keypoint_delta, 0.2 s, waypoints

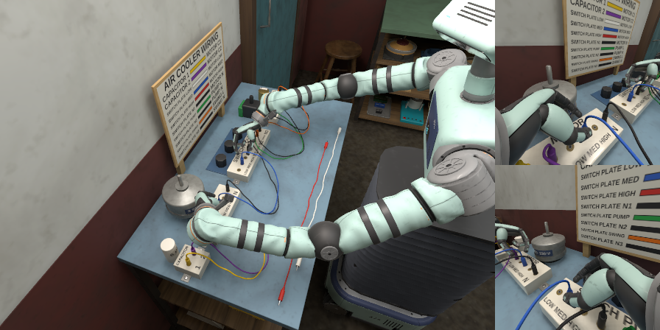R -30 736 738, -6 70 -71, -100 0 9, 13, tips 13 22 104, 13 57 105, 6 37 62. L -107 735 538, 43 70 57, 80 0 -60, 12, tips 13 -22 104, 13 -57 105, 6 -37 62. Base. Camera 1581, -1 74 68, 100 2 0

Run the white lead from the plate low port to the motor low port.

R520480520500500500500500500t500500500i500500500m500500500 L510479491504502495496502501t500501499i500500500m500500499 B500499500
